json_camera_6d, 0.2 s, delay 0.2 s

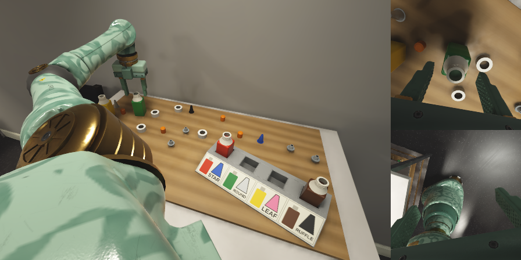R 403 329 -24, 0 74 67, 24 65 -72, 110. L -235 -149 734, -1 75 66, 100 3 -2, 62. Base. Head 63 42. Camera 496, 0 -74 -67
{"right": {"position": [0.403, 0.329, -0.024], "rotation": [0.971, -0.159, 0.181, 0.241, 0.653, -0.718], "gripper": 0.110}, "left": {"position": [-0.235, -0.149, 0.734], "rotation": [0.038, -0.664, 0.747, 0.999, 0.031, -0.023], "gripper": 0.062}, "base": [0.000, 0.000, 0.000], "head": [1.104, 0.732]}

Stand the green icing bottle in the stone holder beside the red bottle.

{"right": {"position": [0.403, 0.329, -0.024], "rotation": [0.971, -0.159, 0.181, 0.241, 0.653, -0.718], "gripper": 0.110}, "left": {"position": [-0.235, -0.116, 0.763], "rotation": [0.032, -0.665, 0.746, 0.999, 0.026, -0.019], "gripper": 0.062}, "base": [0.000, 0.000, 0.000], "head": [1.104, 0.732]}
